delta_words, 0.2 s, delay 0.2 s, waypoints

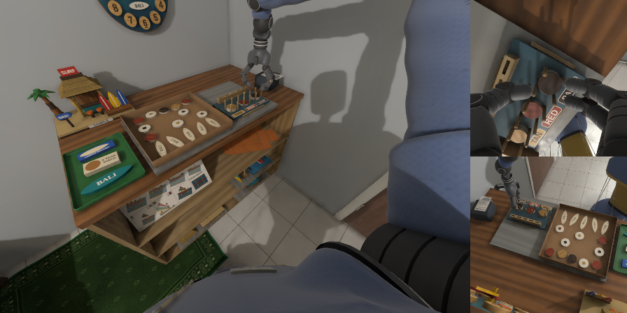R 108 370 816, -1 100 1, 92 1 -39, 47, tips 0 -36 158, 15 33 159, -15 36 161. Base. Camera 455, 0 74 67, 100 0 0

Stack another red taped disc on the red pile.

R left 62 up 18 near 45 cw 1 open 1t500500500i500502500m500499499 B500500500
